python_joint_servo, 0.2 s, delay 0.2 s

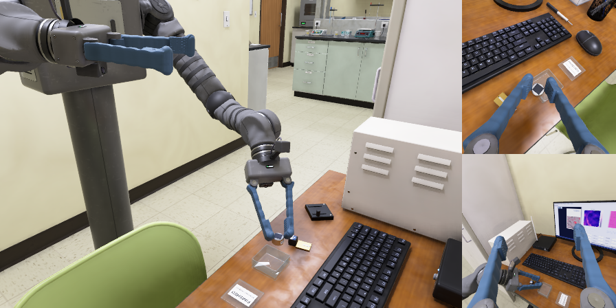R joints 45 55 -40 126 46 -39 -131, 615 -141 1177, 81 58 -7, 58 -81 -4, 124. L joints 37 14 -39 77 -157 60 -24, 706 24 807, 58 -48 -66, -64 -77 0, 24. Camera 998 -458 1232, -60 69 -40, 75 66 0
right.servo_j([0.793, 0.958, -0.692, 2.191, 0.796, -0.682, -2.282])
right.gripper.move(0.124)
left.servo_j([0.643, 0.247, -0.678, 1.351, -2.749, 1.044, -0.421])
left.gripper.move(0.024)

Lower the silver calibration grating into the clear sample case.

right.servo_j([0.793, 0.959, -0.692, 2.190, 0.797, -0.679, -2.284])
left.servo_j([0.695, 0.218, -0.751, 1.292, -2.718, 1.003, -0.389])
left.gripper.move(0.019)
